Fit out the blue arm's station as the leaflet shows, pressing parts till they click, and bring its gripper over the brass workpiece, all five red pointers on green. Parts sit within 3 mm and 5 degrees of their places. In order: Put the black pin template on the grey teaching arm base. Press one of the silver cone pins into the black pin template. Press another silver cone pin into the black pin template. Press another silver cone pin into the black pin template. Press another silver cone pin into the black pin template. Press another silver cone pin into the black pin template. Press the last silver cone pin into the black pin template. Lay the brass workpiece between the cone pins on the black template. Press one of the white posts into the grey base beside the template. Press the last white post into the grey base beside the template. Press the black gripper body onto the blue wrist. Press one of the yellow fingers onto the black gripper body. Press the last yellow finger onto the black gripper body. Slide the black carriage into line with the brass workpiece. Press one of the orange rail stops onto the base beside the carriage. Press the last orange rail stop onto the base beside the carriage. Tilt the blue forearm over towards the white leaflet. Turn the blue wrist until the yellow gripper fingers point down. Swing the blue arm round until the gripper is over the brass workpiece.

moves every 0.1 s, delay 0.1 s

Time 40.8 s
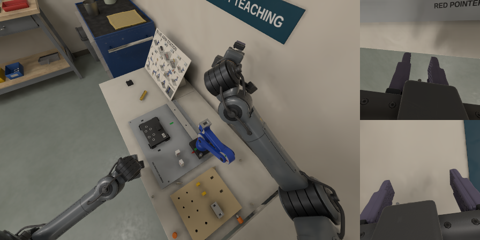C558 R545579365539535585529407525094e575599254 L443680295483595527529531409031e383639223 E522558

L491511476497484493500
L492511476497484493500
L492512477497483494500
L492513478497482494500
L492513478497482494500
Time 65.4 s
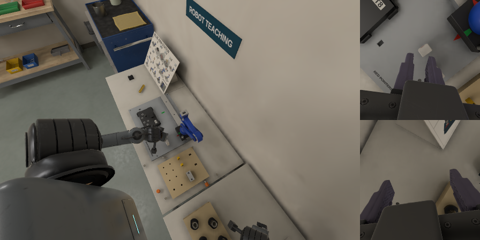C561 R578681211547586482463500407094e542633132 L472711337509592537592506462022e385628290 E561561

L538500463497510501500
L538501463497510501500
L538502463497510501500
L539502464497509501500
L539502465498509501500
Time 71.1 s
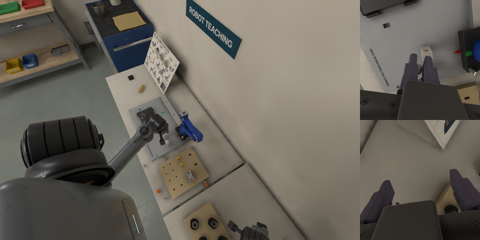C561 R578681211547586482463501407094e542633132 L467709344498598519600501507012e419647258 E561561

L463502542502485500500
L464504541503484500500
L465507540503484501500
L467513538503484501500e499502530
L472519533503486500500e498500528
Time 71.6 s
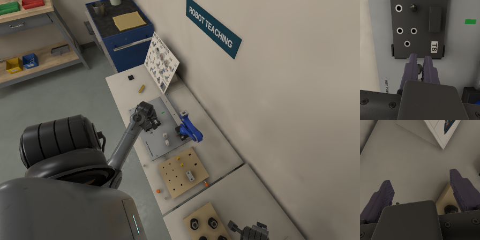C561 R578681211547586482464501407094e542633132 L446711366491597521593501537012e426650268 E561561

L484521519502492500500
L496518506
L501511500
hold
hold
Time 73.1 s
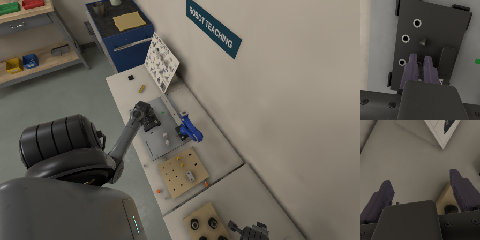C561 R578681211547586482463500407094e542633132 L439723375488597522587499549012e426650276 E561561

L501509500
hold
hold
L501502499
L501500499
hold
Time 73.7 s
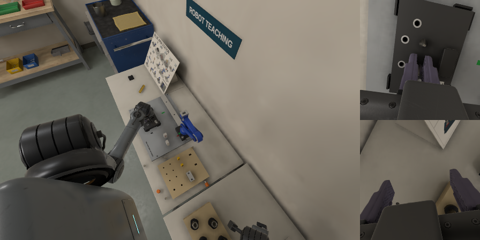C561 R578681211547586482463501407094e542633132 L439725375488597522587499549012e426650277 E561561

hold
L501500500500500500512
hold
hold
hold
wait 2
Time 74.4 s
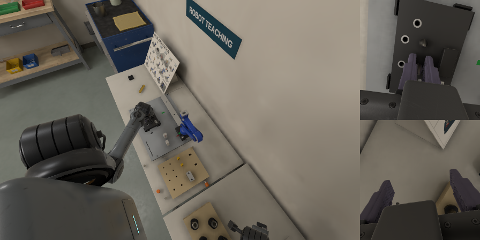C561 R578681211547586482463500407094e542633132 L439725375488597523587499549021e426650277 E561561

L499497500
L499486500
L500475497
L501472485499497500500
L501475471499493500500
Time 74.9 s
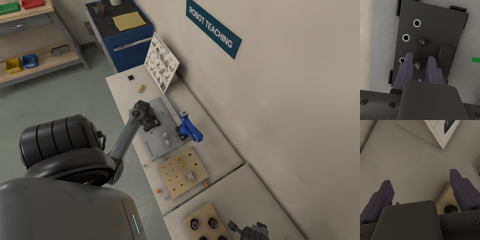C561 R578681211547586482463501407094e542633132 L439719375488597523587499549024e426650275 E561561

L502483459499491500500
L502490452499491500500
L502495450500491500500
L502498450500491500500
L502500451499491500500
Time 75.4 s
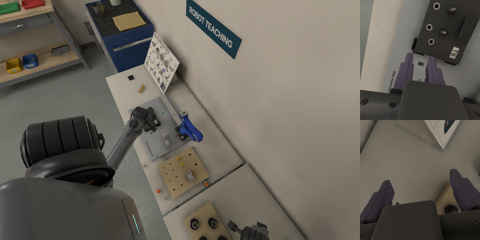C561 R578681211547586482463500407094e542633132 L440710353485597520579499562024e418647257 E561561

L503501451499492500500
L503502451500492501500
L502503451500491501500
L502504452499491500500
L503506452499491500500
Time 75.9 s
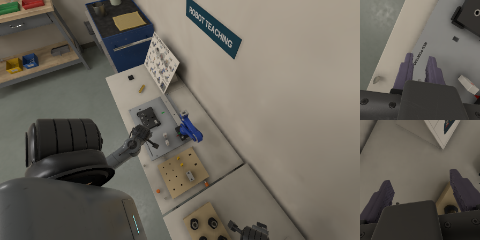C561 R578681211547586482463500407094e542633132 L442711326481597517567500574024e396635250 E561561

L504509451500491500500e465479527
L502510453500492500500e472484535
L501514458500492501500e486494529
L502517466499493501500e498501517
L502511481499496500500e501502506
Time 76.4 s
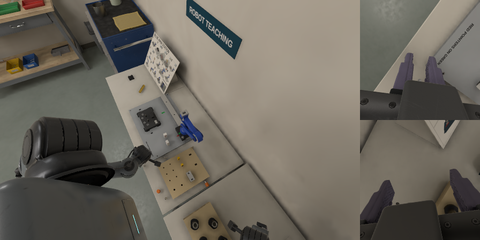C561 R578681211547586482463500407094e542633132 L442716300478597514554500584024e381626264 E561561

R500500500 Le501502500
L500500500500500500500
hold
hold
L496514503
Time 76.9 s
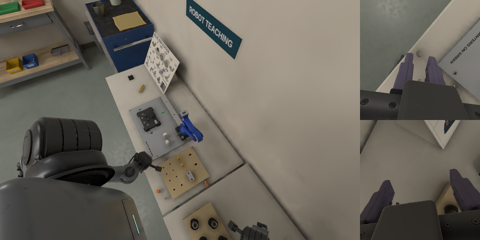C561 R578681211547586482463500407094e542633132 L443718295478597513551500586024e381626267 E561561

L492528506
L493528502
L495520502500501499500
L496510503
L498503500500500500500
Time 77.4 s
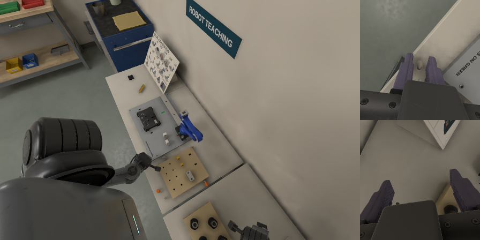C561 R578681211547586482463500407094e542633132 L440729297478597513551500586024e387629253 E561561

hold
hold
L500500500500500500476
L500500500
hold
hold
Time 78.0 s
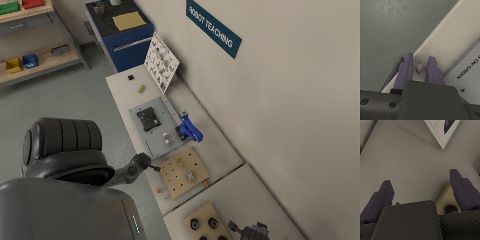C561 R578681211547586482463500407094e542633132 L440730297478597513551500586024e388629252 E561561

hold
hold
L500498500
L500490500
L500481503
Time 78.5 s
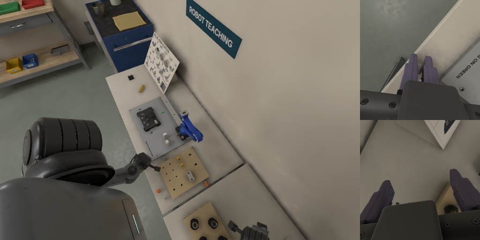C561 R578681211547586482463500407094e542633132 L440729297478597513551500586012e387629252 E561561

L497472514
L496468528
L495472539
L493479546
L492485549
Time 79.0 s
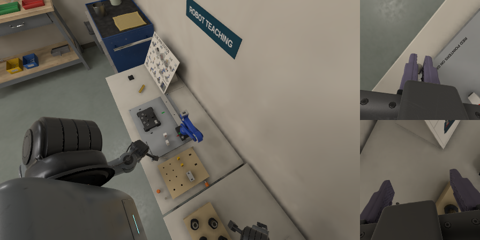C561 R578681211547586482463501407094e542633132 L438714310478597513552501586012e386627251 E561561

L492488551
L491491552
L491493552
L492494552
L492496553
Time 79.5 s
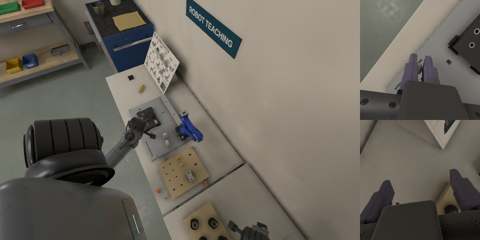C561 R578681211547586482463501407094e542633132 L433709338478597512551501586012e407640249 E561561

L491498552
L491500552
L492503552
L492506551
L493514546500500501500
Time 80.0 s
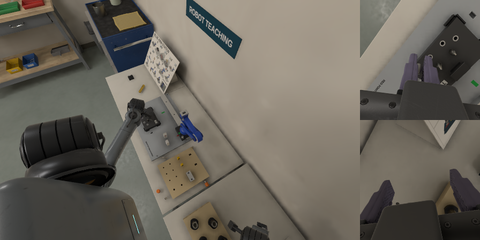C561 R578681211547586482464501407094e542633132 L429709364478597512551501586012e420649270 E561561

L494522538
L496522521
L499518506
L500512498
hold
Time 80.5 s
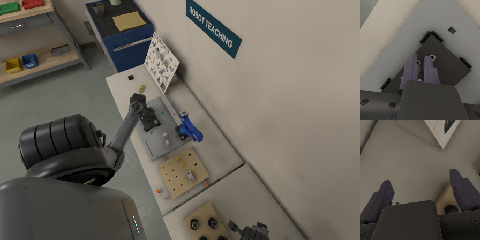C561 R578681211547586482463500407094e542633132 L427719380477597512551501586012e425649286 E561561

hold
hold
L500502500
L500504500501500499500
L500504500
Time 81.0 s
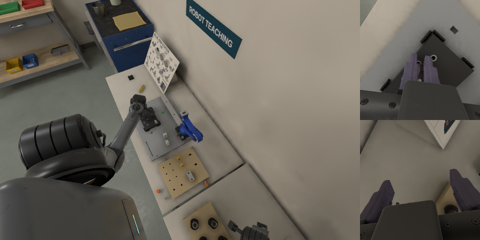C561 R578681211547586482463500407094e542633132 L427720380477597512551501586012e426649285 E561561

L500504500e497498501
L500504500e496498503
L499504501e499499502
L500505500e502501501
L501506500
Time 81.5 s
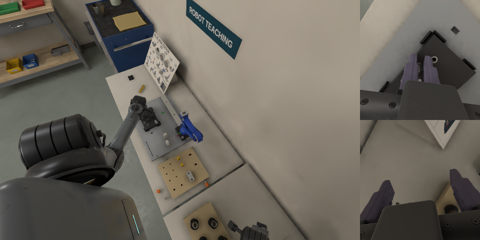C561 R578681211547586482463501407094e542633132 L426723380478597513551500586012e425649286 E561561

L501508500
L500509500
hold
hold
L500501500
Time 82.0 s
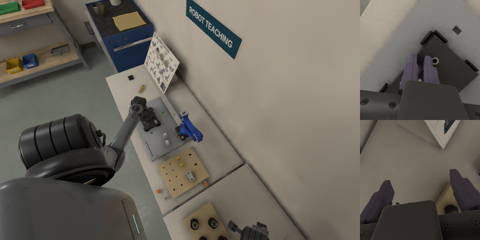C561 R578681211547586482463500407094e542633132 L426725380478597513551500586012e426649286 E561561

L500500500
L500499500
hold
hold
L500499500500499500512
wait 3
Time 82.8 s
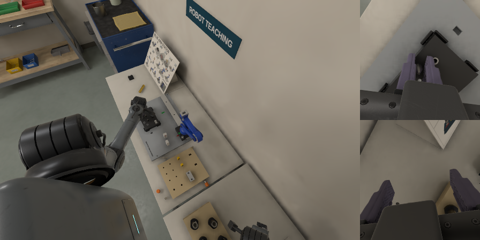C561 R578681211547586482463500407094e542633132 L426725380478597513551500586023e426649286 E561561

hold
hold
L502494499
L505481497
L509475488499504500500
L515476473497509500500
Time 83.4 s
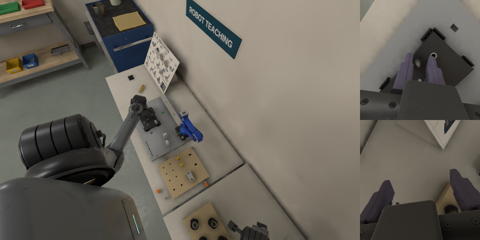C561 R578681211547586482463501407094e542633132 L428719379478597513551500586024e425650285 E561561

L519482459495512500500
L520488452495514499500
L520493450495515499500
L520496448495514499500
L520497449496514499500
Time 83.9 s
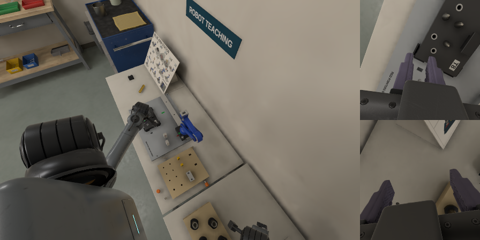C561 R578681211547586482463500407094e542633132 L438711356482598511571505571024e421649266 E561561

L520498449496514499500
L520499449495514499500
L520500449496515499500
L520501449496515498500
L519501449496514498500
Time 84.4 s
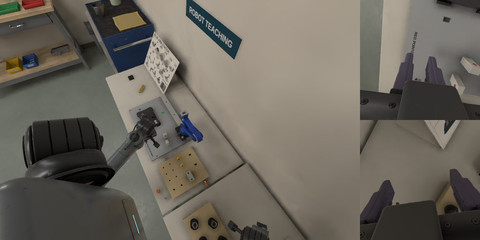C561 R578681211547586482463500407094e542633132 L449710327486599508587508548024e411642248 E561561

L520501450496514498500
L519502450497514498500
L520503449497514498500
L520503449497515498500
L520503450497515498500
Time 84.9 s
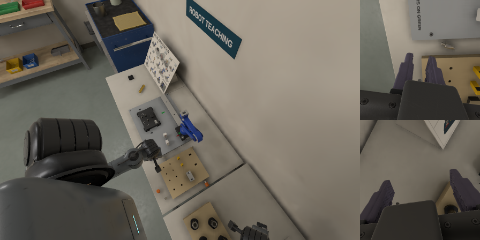C561 R578681211547586482463500407094e542633132 L460711299491599505597507523024e393632248 E561561

L520504449497514498500
L521505449497514497500
L520505449497515497500
L520506449497515498500
L519508449497514498500
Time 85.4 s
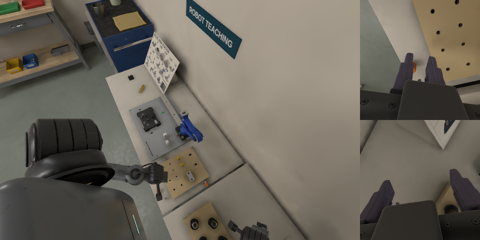C561 R578681211547586482463500407094e542633132 L471713271496600503600504495024e386631279 E561561

L518511452498514497500
L516514458498513498500
L512513472499510499500e524512506
L506506486499505499500e511505502
Le500501500
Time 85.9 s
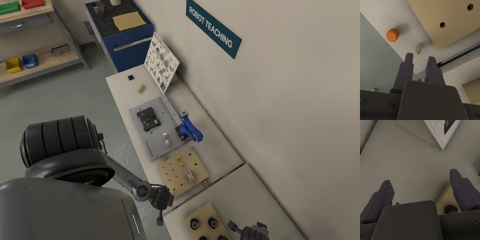C561 R578681211547586482463500407094e542633132 L479719250500600500596500473024e403640294 E561561

hold
hold
L499511500
L496521500
L496523499500499500500
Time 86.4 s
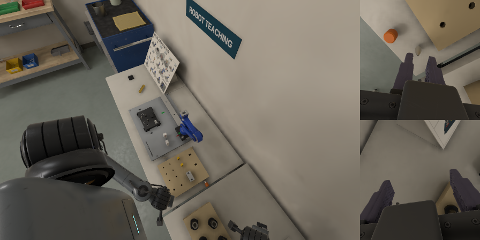C561 R578681211547586482463501407094e542633132 L478722250500600500596500472024e403640294 E561561

L499521500
L501516501
L500512501
L500506500
hold
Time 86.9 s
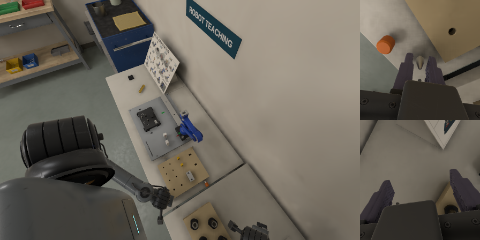C561 R578681211547586482463500407094e542633132 L477731250500600500596500473024e404641290 E561561

hold
L500500500
L500500500500500500476
hold
hold
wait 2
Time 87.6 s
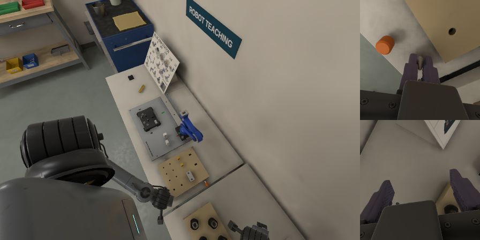C561 R578681211547586482463500407094e542633132 L477731250500600500596500473012e404641290 E561561

hold
L500498500
L500490500
L498481502500502500500
L491474513500507500500
L483472526500513500500
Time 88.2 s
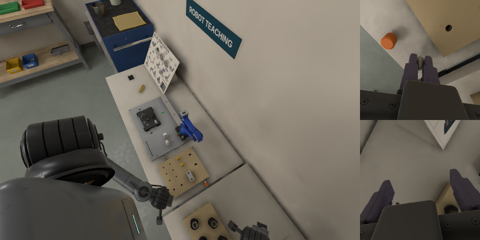C561 R578681211547586482463500407094e542633132 L477725251500600500596499471012e403640292 E561561

L477476536500516500500
L474483541500517500500e459472487
L474488542500517500500e462473475
L474490544500517500500e469478467
L474491546501517501500e479484464
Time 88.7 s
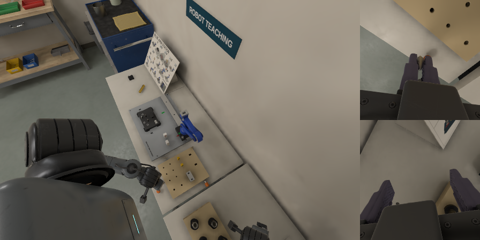C561 R578681211547586482463501407094e542633132 L464715271501600499582499443012e383627288 E561561

L473492547501518501500e488490471
L473494546500517501500e494495489
L473495547500517501500e496495509
L474496547500517501500e494491524
L475497547500517500500
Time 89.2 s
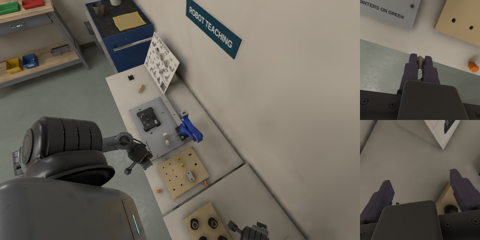C561 R578681211547586482463501407094e542633132 L450711297500600499559499419012e376621279 E561561

L477498547500517500500
L477498547500517501500
L479499548500517500500
L479500548500517500500
L480500549501517500500
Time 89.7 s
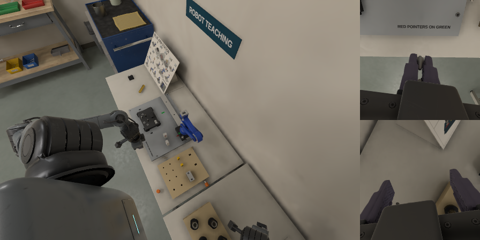C561 R578681211547586482463501407094e542633132 L437710323500600499530499405012e373612296 E561561

L483501550501517500500
L485503550500517500500
L488504550500517500500
L492506551500517500500
L498510550500517500500
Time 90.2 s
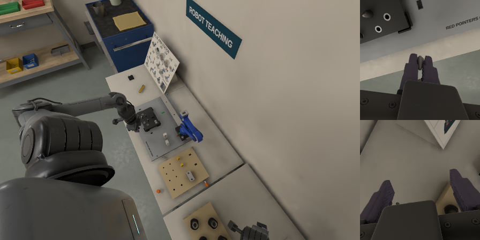C561 R578681211547586482463501407094e542633132 L428711350500600499497499400012e376605311 E561561

L510514546501516500500
L519516538501515500500
L514517522500509501500
L505516507500503501500
L499511499
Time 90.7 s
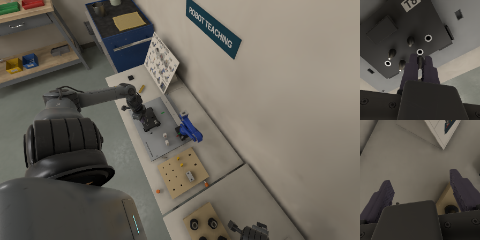C561 R578681211547586482463501407094e542633131 L434720370499600499473499404012e390608327 E561561

hold
hold
hold
L501501500500500499500
L501502500
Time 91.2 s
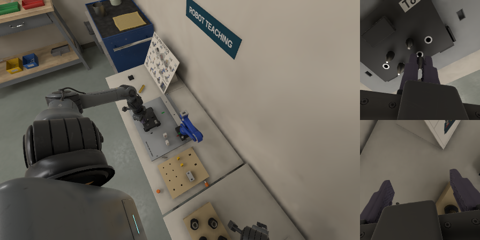C561 R578681211547586482463501407094e542633132 L433721369499600499473499404012e391609327 E561561

L500503501
L500504500
L501504500
L500504500
L500505500
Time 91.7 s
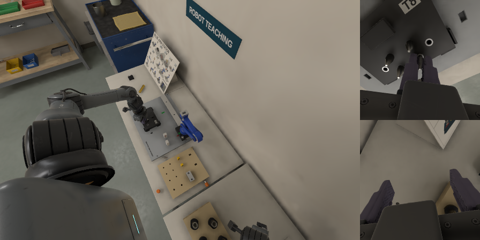C561 R578681211547586482463500407094e542633132 L434723369500600499473499404012e392611326 E561561

L500506500
L500508500
L500508500
L500507499501500500500
hold
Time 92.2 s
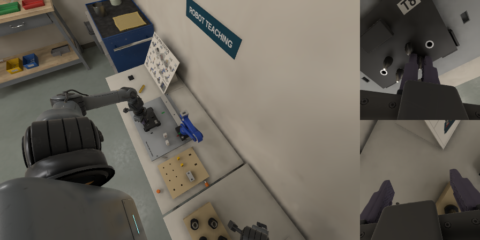C561 R578681211547586482463501407094e542633132 L434726369500600499473499404012e393612326 E561561

L500501500
L500499500
hold
L500499500
hold
hold
L500499500500500500512
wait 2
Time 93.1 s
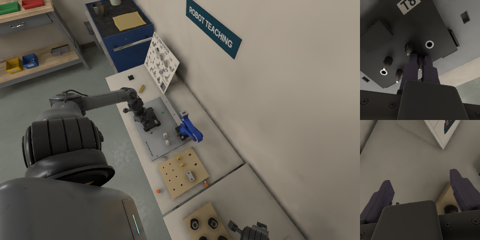C561 R578681211547586482463500407094e542633132 L434726369500600500473500404012e393612326 E561561

hold
hold
hold
L500493500
L500480500
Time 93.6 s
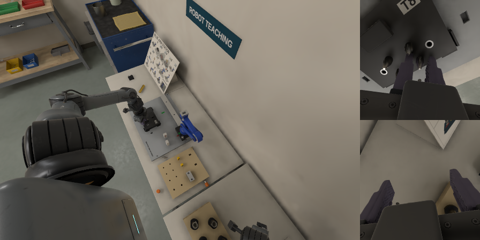C561 R578681211547586482463500407094e542633132 L434725369500600500473500404024e393612326 E561561

L505472495501497499500
L514471485503490498500
L523477475505484496500
L529485469505482495500
L532490467505483495500
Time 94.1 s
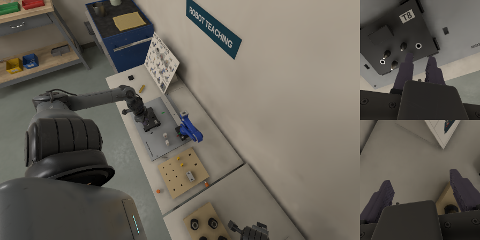C561 R578681211547586482463500407094e542633132 L441712362504600506490506401024e385607322 E561561

L534493467505483495500
L535496467504483494500
L536498468504483494500
L536499469504483494500
L537499470504483493500
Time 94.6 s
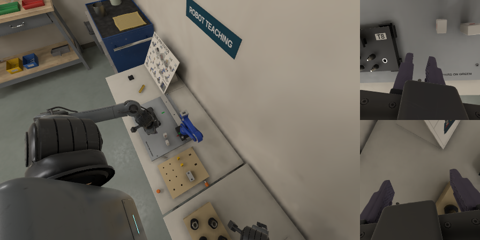C561 R578681211547586482463500407094e542633132 L458709346509598516520513403024e383616310 E561561

L538500470504483492500
L539501471504483492500
L540502473504484492500
L541502475503484492500
L542503477503484491500
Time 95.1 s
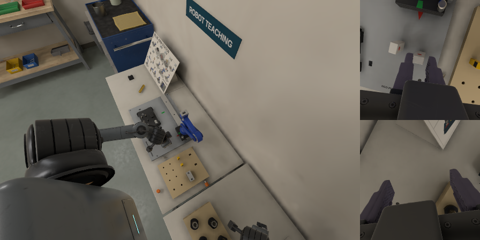C561 R578681211547586482463500407094e542633132 L481709328516595528555515418024e388628298 E561561

L542505479503484490500
L542506484503484490500
L544507490503485490500
L545508497502485490500
L543509504502486490500e541517502
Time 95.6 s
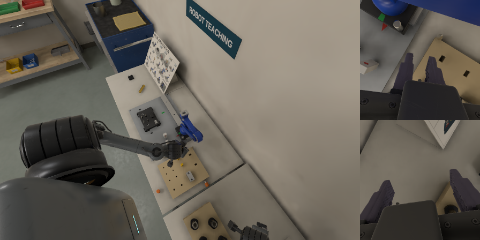C561 R578681211547586482463500407094e542633132 L503712319522590537577507436024e405635308 E561561

L532507506501490492500e530512500
L515503505501495496500
L502501501500499499500
hold
hold
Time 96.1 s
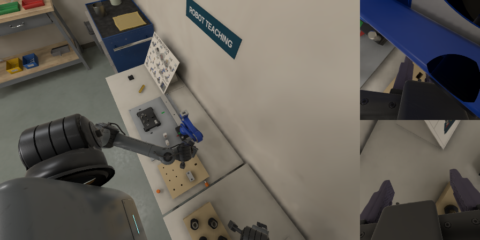C561 R578681211547586482463500407094e542633132 L516715321526587543586500449024e418640309 E561561

L498496493
L496491486
L496484485
L498478487
L506474482
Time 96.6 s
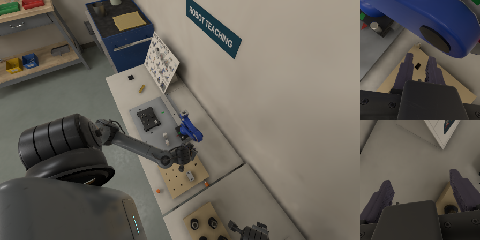C561 R578681211547586482463500407094e542633132 L515711316526587543586499449024e418639312 E561561

L514473474
L518472470
L516474473
L509484485
hold
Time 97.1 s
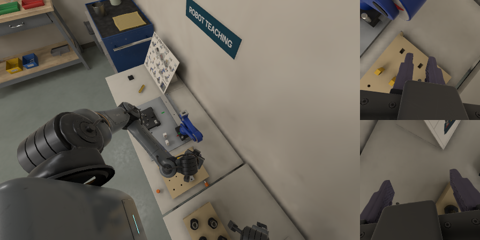C561 R578681211547586482463501407094e542633132 L522695303527586543586499448024e439632328 E561561

L499500498
hold
hold
L501500501500499500500
L503503502500496500500
